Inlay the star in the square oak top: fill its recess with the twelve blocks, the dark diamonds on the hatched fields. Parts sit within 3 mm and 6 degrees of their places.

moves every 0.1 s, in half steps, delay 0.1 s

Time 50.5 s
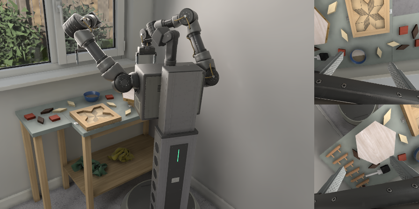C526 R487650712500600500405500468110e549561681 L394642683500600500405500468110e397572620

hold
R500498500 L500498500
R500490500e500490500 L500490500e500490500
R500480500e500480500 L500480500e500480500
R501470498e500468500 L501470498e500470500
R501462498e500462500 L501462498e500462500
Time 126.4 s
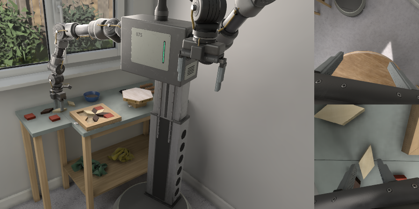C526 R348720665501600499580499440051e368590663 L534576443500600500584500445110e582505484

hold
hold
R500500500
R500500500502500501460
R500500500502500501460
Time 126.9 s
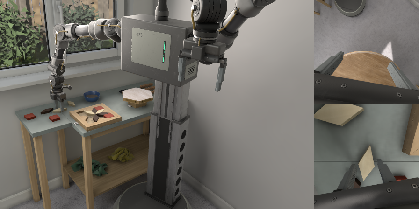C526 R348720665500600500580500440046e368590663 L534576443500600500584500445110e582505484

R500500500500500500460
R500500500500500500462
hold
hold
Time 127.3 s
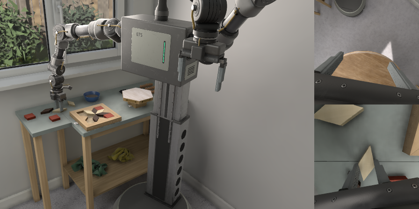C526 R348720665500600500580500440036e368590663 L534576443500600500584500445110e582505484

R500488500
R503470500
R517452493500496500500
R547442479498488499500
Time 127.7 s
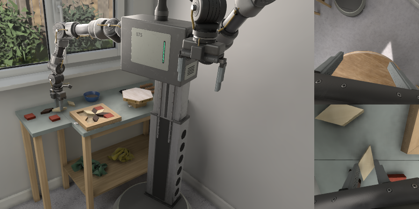C526 R350714665500600500581500441036e368585665 L534576443500600500584500445110e582505484

R573446466500482500500
R591458457500478500500
R599474450500476500500
R602484449498474499500e509488511
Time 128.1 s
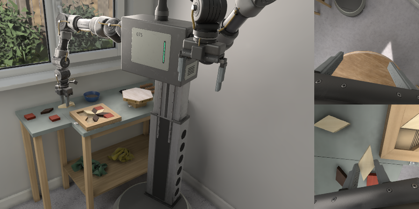C526 R365707658499600500588501452036e371576670 L534576444500600500584500445110e582505484

R603492450498474499500e503504502
R603496450498476499500e501514496
R603500450501476498500
R602506449501476498500
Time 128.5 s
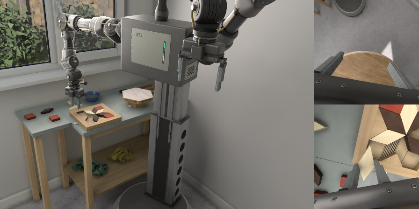C526 R387706647500600500595500470036e371578670 L534576444500600500584500445110e582505485

R599510452500474500500
R589516457500474500500
R570522466498476499500
R545524478498478499500
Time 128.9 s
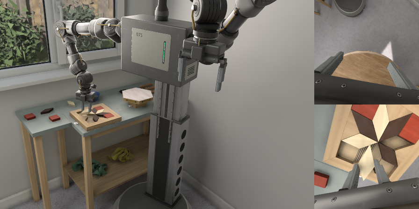C526 R402709640500600500599500484036e368588664 L534576443500600500584500445110e582505485

R524520490500484500500
hold
hold
hold
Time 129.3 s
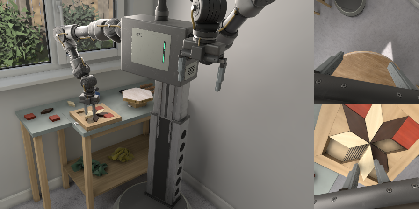C526 R405711639500600500600500491036e368592662 L534576443500600500584500445110e582505485

hold
R498504499
R500508497
R500510497
R500510500
R500510500
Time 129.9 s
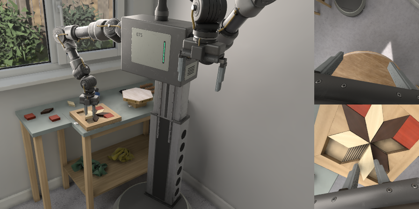C526 R405713639500600500600500491036e368594661 L534576443500600500584500445110e582505485

R500510500
R500510500
R500510500
R500508500e495506489
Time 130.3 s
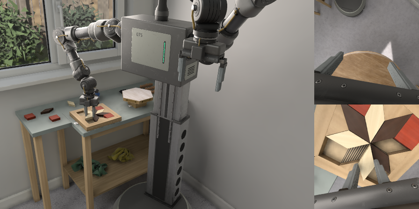C526 R405715638500600500600500491036e368595660 L534576443500600500584500445110e582505485

R500506500500500500510
R500504500500500500503
hold
hold
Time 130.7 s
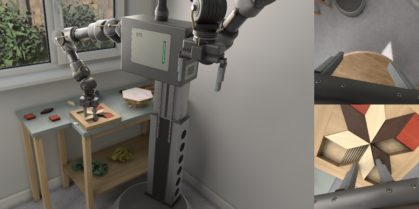C526 R405716639500600500600500491039e367596659 L534576443500600500584500445110e582505485

hold
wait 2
R488486504500502500512
R470472508
R440464519500504500500
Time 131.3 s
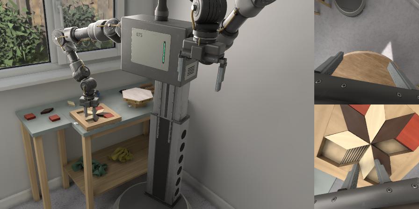C526 R403714639500600500600500490044e367593661 L534576443500600500584500445110e582505485

R417468527500506500500
R397476532500506500500
R388484534500506500500
R387490536500506500500
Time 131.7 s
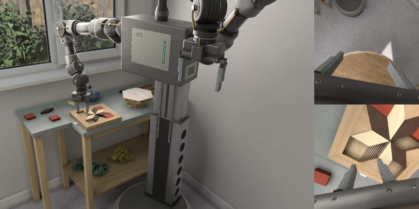C526 R385709645500600500599500487051e369581668 L534576444500600500584500445110e582505485

R385494534500506500500
R384500536
R385504534500504500500
R387508536500506500500
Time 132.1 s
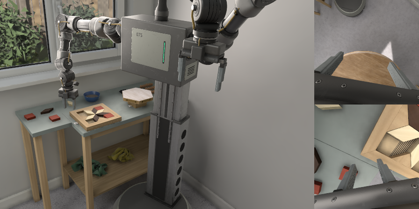C526 R362708651500600500599500483051e370579669 L534576443500600500584500445110e582505485

R387512536500506500500
R388518534502506501500
R391526533502506501500
R403534530
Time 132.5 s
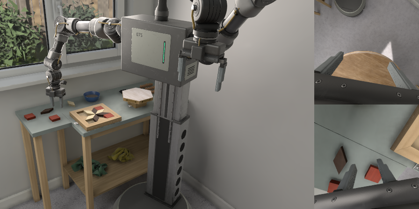C526 R341712657501600500598499479051e367585663 L534576444500600500584500445110e582505485

R420540524500504503500
R449540518500504503500
R471534509500504503500e494544467
R491520506
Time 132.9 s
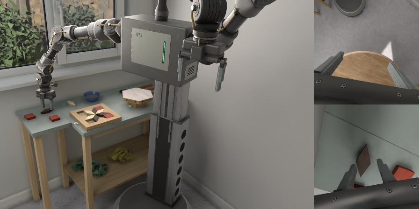C526 R329718661500600500597500477051e366596656 L534576443500600500584500445110e582505485

R497508500500502500500
hold
R501500498
hold
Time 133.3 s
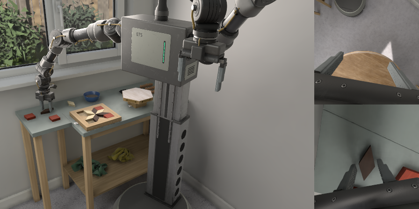C526 R329720661500600500597500476051e365598654 L534576443500600500584500445110e582505484

R500500500500500500460
R500500500500500500460
R500500500500500500460
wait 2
R502500501500500500460
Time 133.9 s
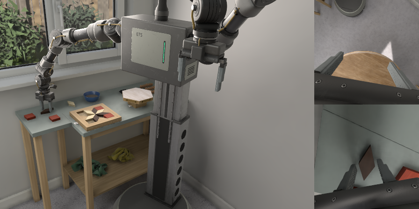C526 R329720661500600500597500476038e365598654 L534576443500600500584500445110e582505484

R502500501500500500490
R500500500500500500490
R504490498500500500490
R512472496
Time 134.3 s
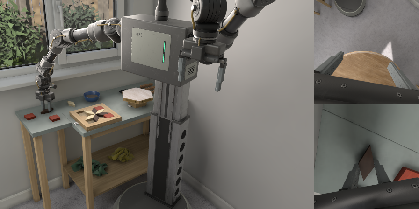C526 R329720661500600500597500476036e365597655 L534576443500600500584500445110e582505484

R535454493500504500500
R565446487500514500500
R595450479500522500500
R612460476500526500500
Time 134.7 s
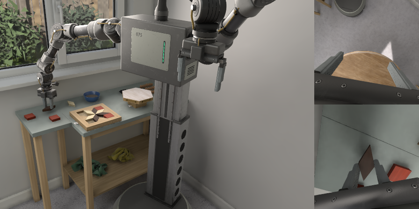C526 R340711659500600500595500468036e367584664 L534576443500600500584500445110e582505484

R620472472498526499500
R623480471498528499500
R626488471498528499500
R624494473500528500500
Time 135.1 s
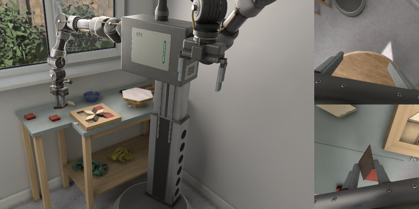C526 R363706654499600500587501451036e371576670 L534576443500600500584500445110e582505484

R626500471498528499500
R626504471500528497500
R619510473500528497500
R605516476500528500500
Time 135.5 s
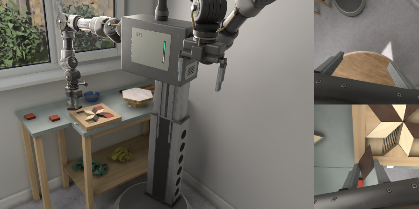C526 R384707649500600500578500438036e370579669 L534576444500600500584500445110e582505484

R580520483500528500500
R552522488500526500500
R526518494498518499500
R511510498
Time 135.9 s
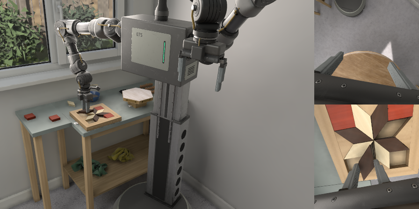C526 R398710646500600500566500425036e369587666 L534576443500600500584500445110e582505484

R503504500500502500500
hold
hold
hold
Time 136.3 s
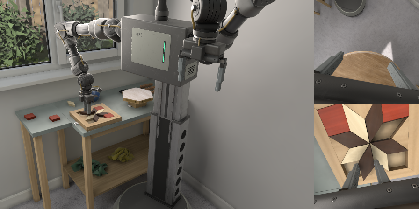C526 R399711646500600500564500423036e369587665 L534576443500600500584500445110e582505484

R498502499
R498506499
R498510499
R500510500
R500510500
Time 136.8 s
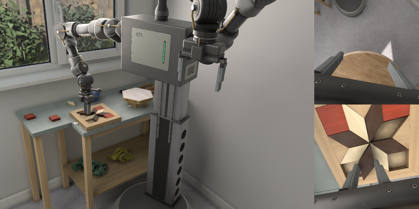C526 R399713646500600500564500423036e369589665 L534576443500600500584500445110e582505484

R500510500
R500510500
R500510500
R500508500
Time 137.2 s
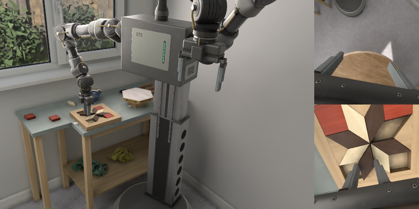C526 R399715646500600500564500423036e368591664 L534576443500600500584500445110e582505484

R500508500500500500510
R500504500500500500503
hold
hold
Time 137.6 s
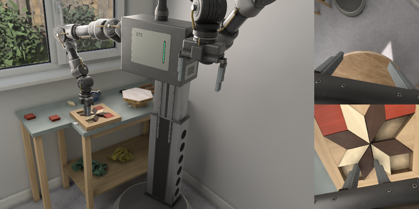C526 R399716646500600500564500423036e368591663 L534576443500600500584500445110e582505484

hold
hold
hold
hold
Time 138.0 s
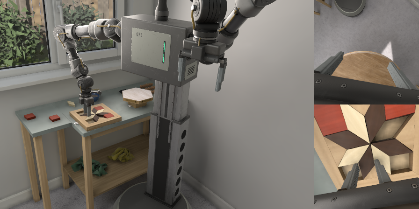C526 R399716646500600500564500423039e368591663 L534576443500600500584500445110e582505484

R487488498500500500528
R469476495
R441472493
R420478488500498500500
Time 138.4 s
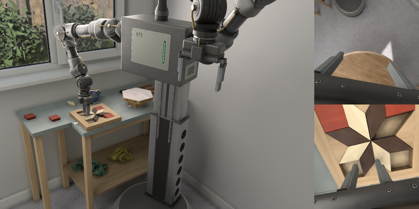C526 R394712645500600500564500423063e369587665 L534576443500600500584500445110e582505484

R404486487
R397492486500498500500
R397498486
R397504486500498500500
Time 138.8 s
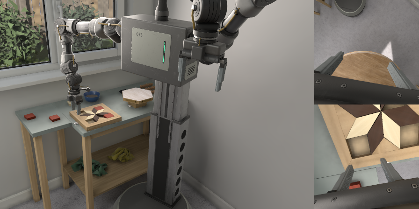C526 R377711643500600500565500424067e368582666 L534576443500600500584500445110e582505484

R397512486
R400518486
R409528487502498501500
R423536488
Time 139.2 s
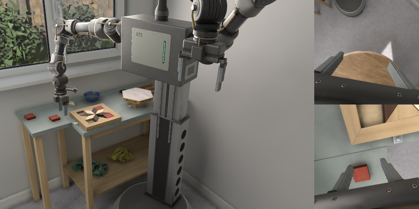C526 R358713640500600500566500425067e366586661 L534576444500600500584500445110e582505484

R449538493500498500500e486536461
R473532496500498500500
R490518500
hold
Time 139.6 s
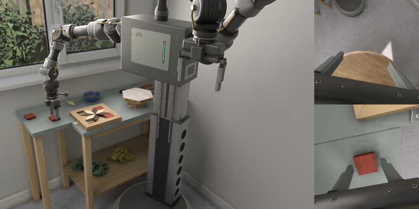C526 R348720638501600500567500426067e365592655 L534576443500600500584500445110e582505484

hold
hold
hold
R500500500500500500460
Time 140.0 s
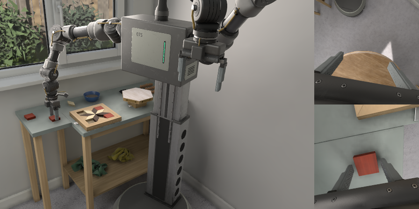C526 R348720638500600500567500426067e365592655 L534576444500600500584500445110e582505484

R500500500500500500460
R500500500500500500460
R500500500500500500460
R501500498500500500460
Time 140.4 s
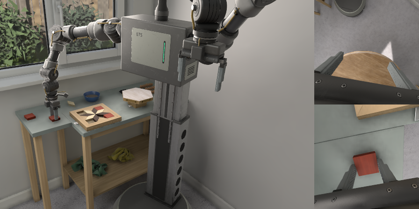C526 R348720638500600500567500426052e365592655 L534576443500600500584500445110e582505484

R501500498500500500490
R504488501500500500490
R508470503500500500490
R525452510
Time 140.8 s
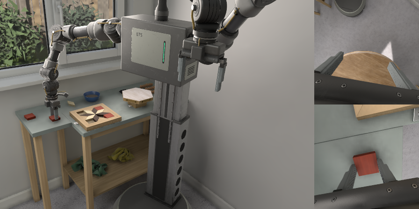C526 R349718638500600500567500426051e365590657 L534576443500600500584500445110e582505484

R555442516
R580444525500502500500
R597456532
R605472535500504500500
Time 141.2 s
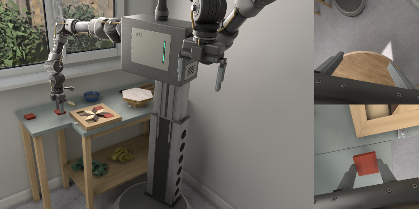C526 R362708643500600500566501425051e369580666 L534576444500600500584500445110e582505484

R610488535
R603502534
R596514531498502499500
R573520525
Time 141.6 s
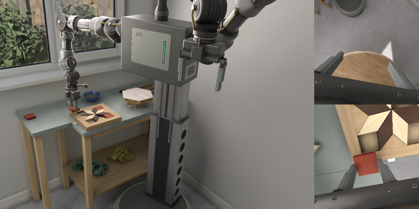C526 R382707650500600500565500424051e370578670 L534576443500600500584500445110e582505484

R547524516500502500500
R524522507500502500500
hold
hold
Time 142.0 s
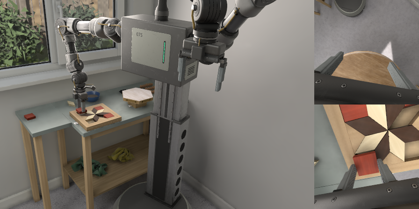C526 R388711652500600500564500423051e370583668 L534576443500600500584500445110e582505484

hold
hold
R498502499
R497506500
R498508499
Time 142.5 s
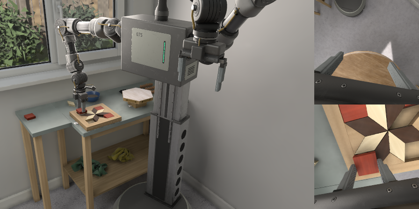C526 R388712652500600500564500423051e370583668 L534576444500600500584500445110e582505484

R498510499
R500510500
R500510500
R502510501
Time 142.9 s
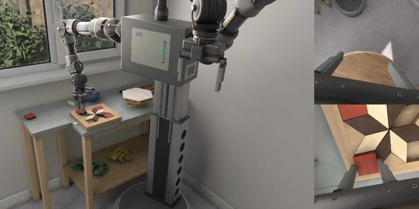C526 R388713652500600500564500423051e369585667 L534576443500600500584500445110e582505484

R500510500
R500510500
R500508500
R500506500500500500510
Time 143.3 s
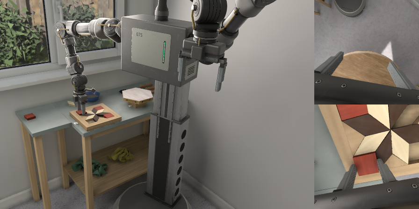C526 R388715652500600500564500423051e369586666 L534576443500600500584500445110e582505484

R500502500500500500503
hold
hold
hold
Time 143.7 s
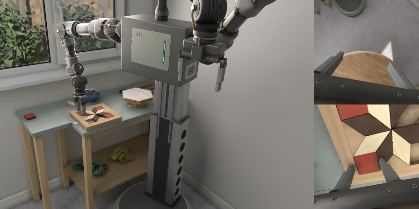C526 R388716652500600500564500423054e369587665 L534576443500600500584500445110e582505484

hold
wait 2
R487486498500500500512
R469472495500498500500
R438464491
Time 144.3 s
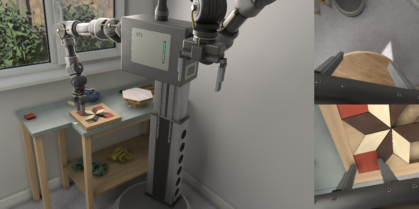C526 R386713651500600500564500424062e369584667 L534576443500600500584500445110e582505484

R413468488500496500500
R391476485
R385484483
R382492483500498500500
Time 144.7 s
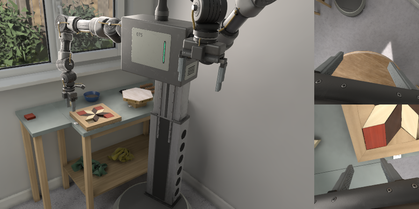C526 R364708648500600500566500425066e370579668 L534576443500600500584500445110e582505484

R383496482500496500500
R383500482
R383502482502498501500
R381508482502498501500
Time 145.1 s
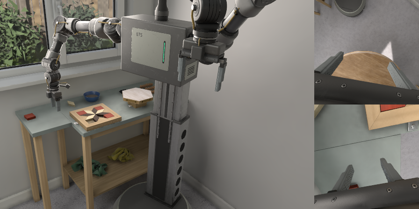C526 R344708644500600500567500426066e367583663 L534576444500600500584500445110e582505484

R383512482502496501500e473546437
R383520482500496500500
R385526483
R399536488502498501500
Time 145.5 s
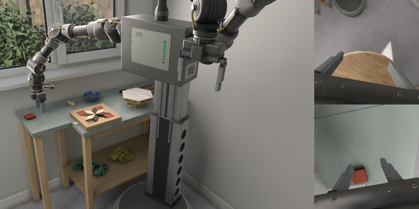C526 R319712640501600499569499428066e362594649 L534576443500600500584500445110e582505484

R419540490502498501500
R447540492500496503500
R471534497
R490522500
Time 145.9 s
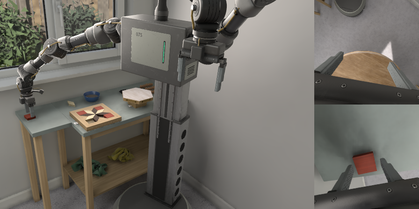C526 R310719638500600500570500429066e363611633 L534576443500600500584500445110e582505484

hold
hold
hold
hold
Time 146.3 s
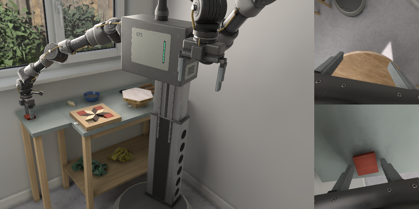C526 R310720639500600500570500429066e364613631 L534576444500600500584500445110e582505484

R500502503500500500493
R500502503500500500460
R500500503500500500460
R500498500500500500460
R500500500500500500460
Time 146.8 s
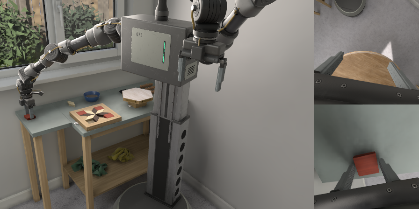C526 R310720639500600500570500429052e364613631 L534576443500600500584500445110e582505484

R502498501500500500490
R510484500500500500490
R524466497500500500490
R553456494
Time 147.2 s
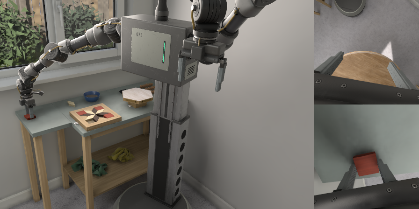C526 R311718639500600500570500429051e363607636 L534576443500600500584500445110e582505484

R580454490
R601458485501502498500
R609466484
R614476484500502497500
